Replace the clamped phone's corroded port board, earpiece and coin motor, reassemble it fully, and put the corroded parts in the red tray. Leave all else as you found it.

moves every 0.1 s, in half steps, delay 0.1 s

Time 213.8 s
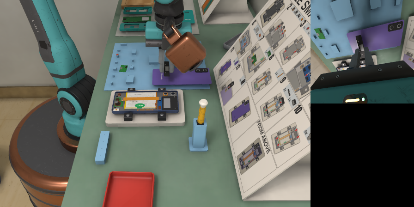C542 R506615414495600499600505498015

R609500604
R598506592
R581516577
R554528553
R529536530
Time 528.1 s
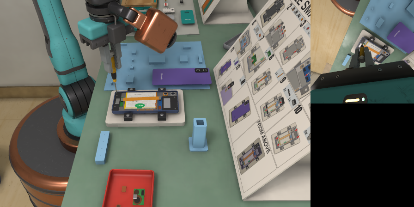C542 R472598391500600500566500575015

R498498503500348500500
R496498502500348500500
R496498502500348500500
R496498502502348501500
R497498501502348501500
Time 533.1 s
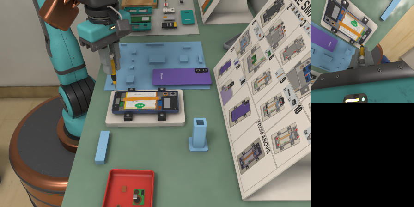C542 R471599392500600500431500427015

R498486499500454500500
R498486499500410500500
R498490496500374500500
R499494494500358500500
R500496493498354499500
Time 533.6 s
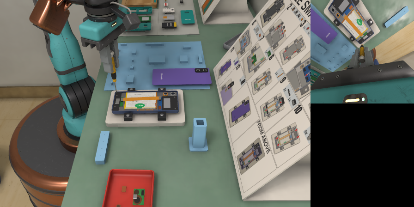C542 R471597391500600500461501408015

R500496493498352499500
R498496492498350499500
R499494490498350499500
R499496490498350499500
R500496488498350499500
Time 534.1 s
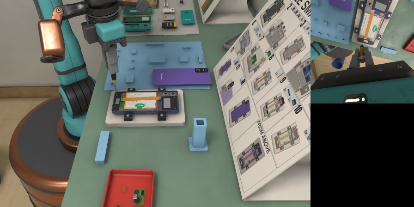C542 R471597390500600501555501417015

R500496488498350499500
R500496488498350499500
R500496488498350499500
R499496490500350500500
R497498489500350500500
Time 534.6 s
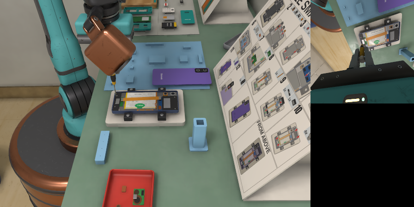C542 R472597387500600500600500502015

R497498489501350498500
R497498489501350498500
R497498489501350498500
R499498490500350500500
R497498489500350500500
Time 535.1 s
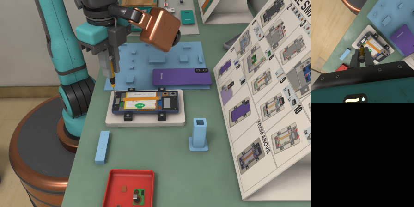C542 R472596385500600500552500585015

R496498491500350500500
R496498491500350500500
R495500492500350500500
R497500493500350500500
R497500493499350502500
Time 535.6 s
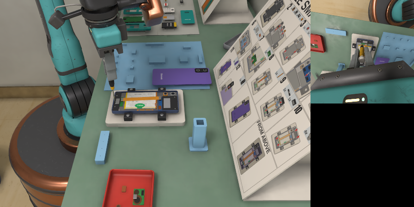C542 R472597383501600500456501590015

R496500495499350502500
R496500495499350502500
R495500497501350503500
R497500498501370503500
R497498498500412500500
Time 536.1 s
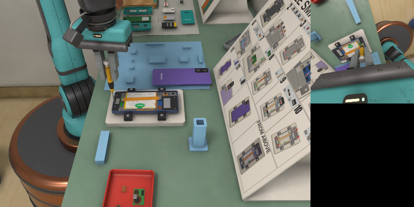C542 R471597382501600500401501512015

R498498499500454500500
hold
hold
hold
hold
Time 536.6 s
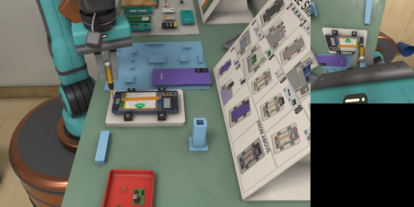C542 R471597381500600500404500473015

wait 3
R499502502
R499506502500498500500
R499510502
R499510502
hold
hold
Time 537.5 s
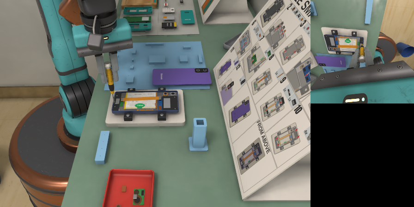C542 R471598381500600500404500473015

hold
R499502502500546500500
R499502502500590500500
R499502502500630500500
R500502500500646500500
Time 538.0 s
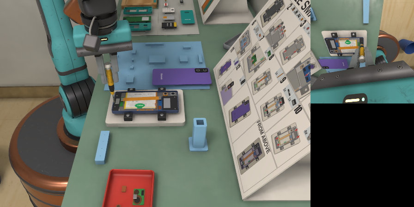C542 R471599381500600500401500489015

R500502500501650498500
R500502500501652498500
R500504500501652498500
R500504500500654500500
R500502500500654500500
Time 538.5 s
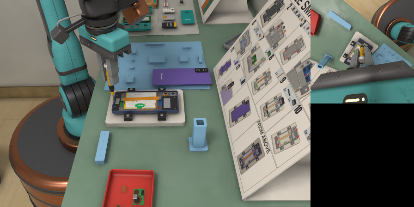C542 R472599381500600500435500576015

R500502500500654500500
R498502499498652499500
R497504501498652499500
R497504501498652499500
R497504501500654500500
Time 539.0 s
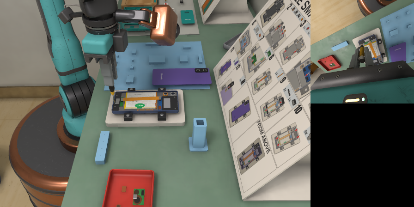C542 R472599381500600501530500595015

R497504501500654500500
R497504501500654500500
R497504501500652500500
R497504501500652500500
R497504501500652500500
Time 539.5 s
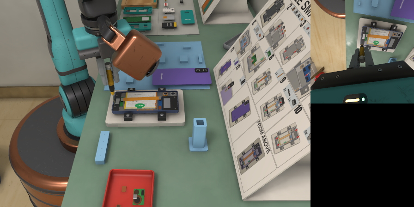C542 R472599381501600500597499525015

R497504501502654501500
R496504502502654501500
R496504502502654501500
R496504502502654501500
R496504502502654501500
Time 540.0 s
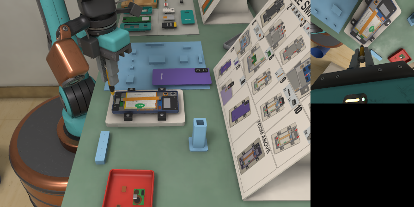C542 R471599381501600500572500431015

R498504503502652501500
R498504503502652501500
R498504503502652501500
R498504503502654501500
R499504502502634501500
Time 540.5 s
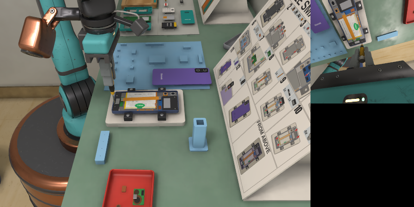C542 R471599381500600500480500402015

R499504502502590501500
R499504502503548499500
hold
hold
R499504502500502500500
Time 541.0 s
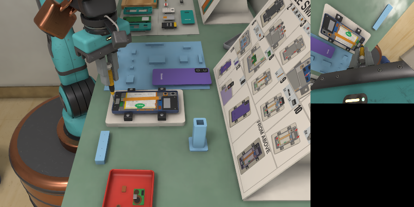C542 R471599381500600500428500430015

hold
hold
R497496501
R497492501500492500500
R497490501500456500500
R497490501500412500500
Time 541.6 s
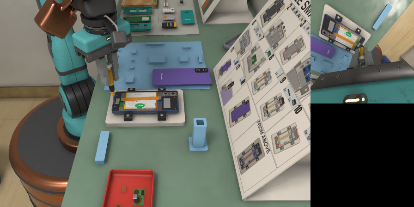C542 R471599381500600500428500430015

R497494501500374500500
R498496499500358500500
R498498499498352499500
R498498499498350499500
R500498500498348499500
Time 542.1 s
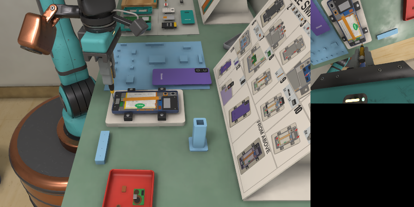C542 R471598381500600501494501400015

R500498500498348499500
R500498500498348499500
R500498500498348499500
R499498502498348499500
R501498503500348500500
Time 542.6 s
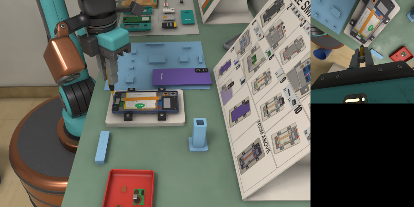C542 R471598381500600500581500442015

R501498503500348500500
R501498503500348500500
R501498503501348498500
R499498502501348498500
R499498502501350498500
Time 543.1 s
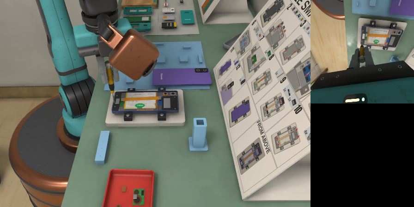C542 R472598381500600500592501538015

R499498502501350498500
R498498503500350500500
R498498503500348500500
R498498503500348500500
R498498503500348500500
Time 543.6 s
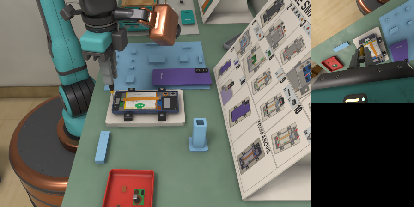C542 R472598381500600500517500599015

R498498503500348500500
R496498502500348500500
R497498501502348501500
R497498501502348501500
R497498501499348502500
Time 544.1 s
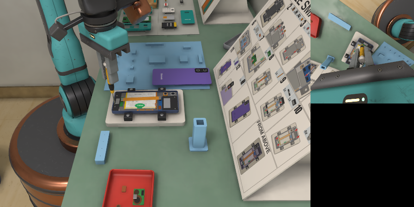C542 R471598381501600500425501566015

R497498501499348502500
R496498502499368502500
R497500501500412500500
R497504501500454500500
R497506501
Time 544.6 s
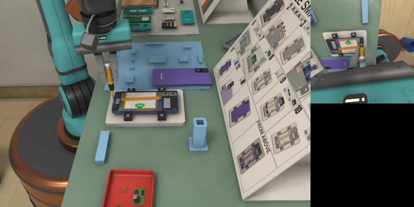C542 R471598381500600500402500480015

R499508502
hold
hold
hold
R499504502500546500500
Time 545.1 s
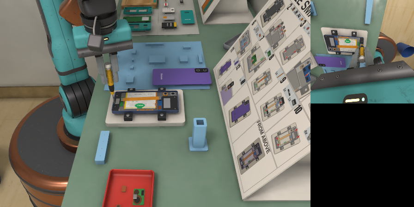C542 R471599381500600500404500473015

R499504502500590500500
R500504500500630500500
R500504500501646498500
R500504500501650498500
R500504500501652498500
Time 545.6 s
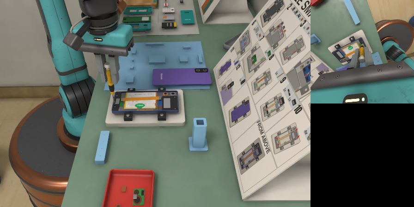C542 R471599381500600500407500536015

R500504500500654500500
R500504500500654500500
R500504500500654500500
R498504499498654499500
R498504499498654499500
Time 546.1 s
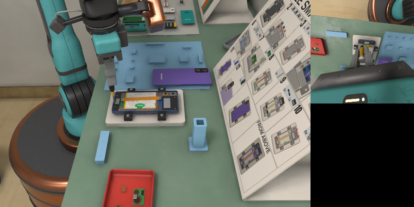C542 R472599381500600501480499598015

R497504501498654499500
R497504501500654500500
R497504501500654500500
R497504501500654500500
R497504501499654502500
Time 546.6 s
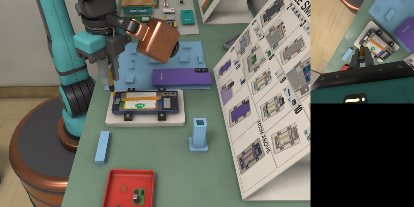C542 R472599381500600500573499568015

R497504501499652502500
R497504501500652500500
R497504501500654500500
R496504502500654500500
R496504502502654501500
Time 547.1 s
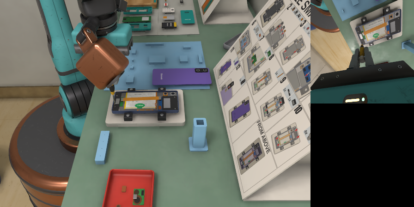C542 R471599381501600500597499475015

R496504502502654501500
R496504502502654501500
R498504503502654501500
R498504503502654501500
R498504503502654501500
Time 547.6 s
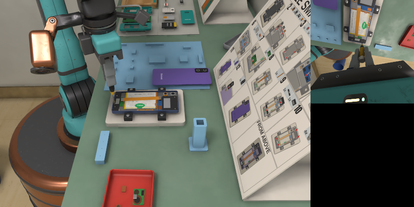C542 R471599381501600500530499404015

R498504503502654501500
R498504503503654499500
R499504502503632499500
R499504502503590499500
hold
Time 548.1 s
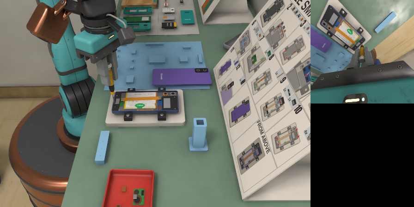C542 R471599381500600500438500422015

R499504502500520500500
hold
hold
hold
hold
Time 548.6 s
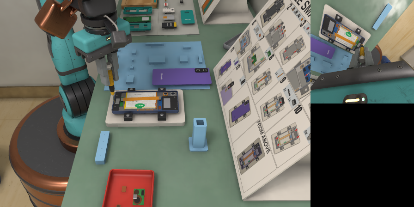C542 R471599381500600500428500431015

R499498502
R497490501500492500500
R497490501500456500500
R497490501500412500500
R498494499500376500500
R498496499500358500500
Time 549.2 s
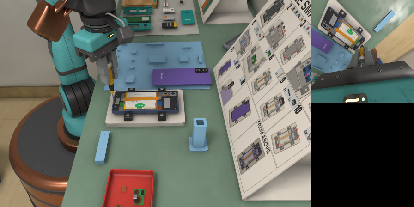C542 R471598381500600500448500415015

R498498499500350500500
R498498499500348500500
R500498500498348499500
R500498500498348499500
R499498502498348499500
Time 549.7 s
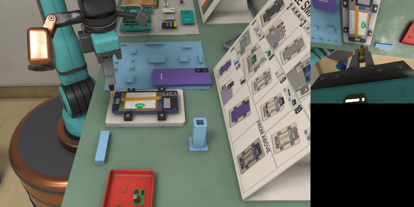C542 R471598381500600501543501410015

R499498502498348499500
R499498502498348499500
R502498501500350500500
R502498501500350500500
R501498503501348498500
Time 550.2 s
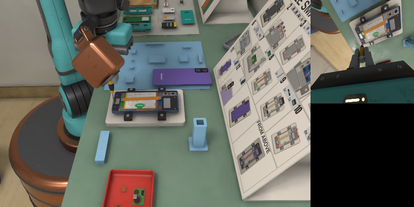C542 R471598381500600500599500488015

R499498502501348498500
R498496503501348498500
R499498502500348500500
R499498502500348500500
R499498502500348500500
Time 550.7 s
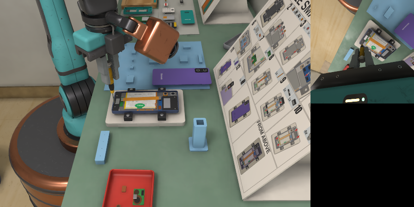C542 R472598381500600500562500578015

R498498503501348498500
R498498503501348498500
R498498503500348500500
R498498503500348500500
R498498503500348500500
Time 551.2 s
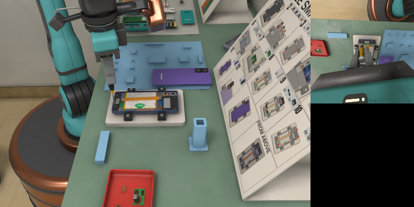C542 R472598381501600499466501594015

R496498502502348501500
R497498501501350503500
R497498501499350502500
R497498501499348502500
R497498501500368500500
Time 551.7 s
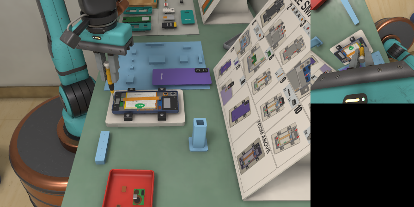C542 R471598381500600500402500522015

R497502501500410500500
R497504501
R497510501
R499510502499516502500
R499508502500562500500
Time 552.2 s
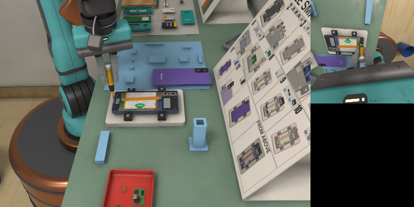C542 R471599381500600500404500473015

R499506502500606500500
R500504500500634500500
R500504500500646500500
R500504500500652500500
R500506500500654500500
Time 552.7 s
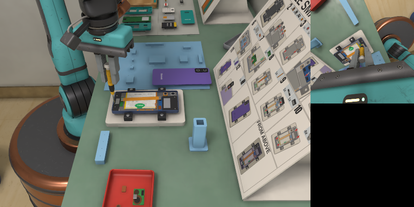C542 R471599381500600500409500543015

R500504500501654498500
R500504500499654497500
R497504501498652499500
R497504501498654499500
R497504501498654499500
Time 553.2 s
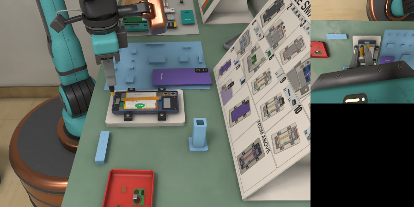C542 R472599381500600500488500599015

R498504499500654500500
R498504499500654500500
R498504499500652500500
R497504501500654500500
R497504501500654500500
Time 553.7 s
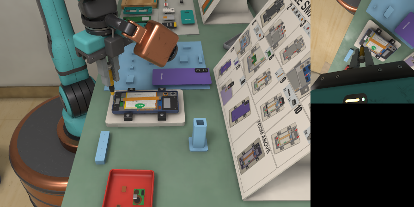C542 R472599381500600501578499563015

R497504501499654502500
R497504501499654502500
R497504501499654502500
R496504502500654500500
R496504502500654500500
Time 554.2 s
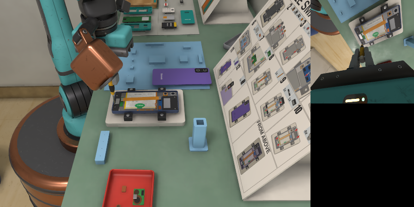C542 R471599381500600500594500467015

R496504502500652500500
R497504501502652501500
R499504502502652501500
R499504502502654501500
R498504503502654501500
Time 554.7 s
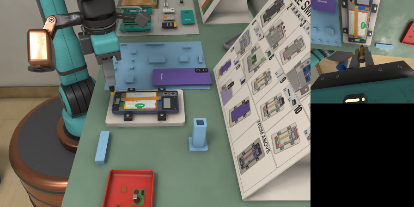C542 R471599381501600500522500403015

R498504503500654500500
R498504503500650500500
R499504502502618501500
R499504502503574499500
hold
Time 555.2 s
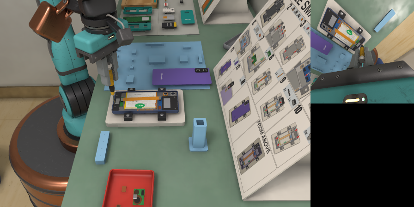C542 R471599381500600499435499424015

hold
hold
hold
hold
hold
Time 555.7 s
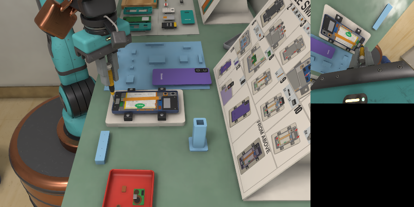C542 R471599381500600500428500431015

hold
R499496502
R497490501500494500500
R497490501500456500500
R497490501500412500500
R497494501500374500500
R498496499500358500500
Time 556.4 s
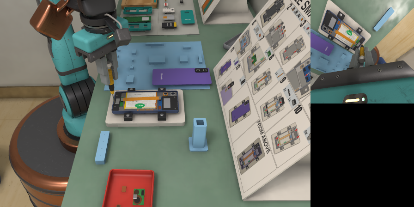C542 R471598381500600500441500419015

R498498499498352499500
R500498500498350499500
R500498500498348499500
R500496500498348499500
R500498500498348499500
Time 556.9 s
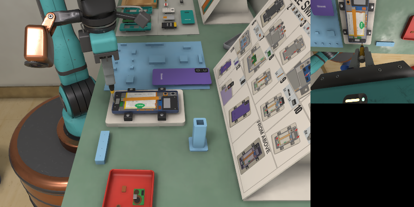C542 R471598381500600501533501406015

R499498502498348499500
R499498502498348499500
R499498502498348499500
R501498503500348500500
R501498503500348500500
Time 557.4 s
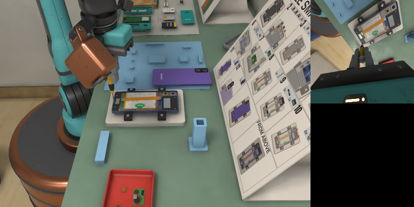C542 R471598381500600500598500479015

R501498503500348500500
R499498502501348498500
R499498502501350498500
R499498502501350498500
R498498503500350500500
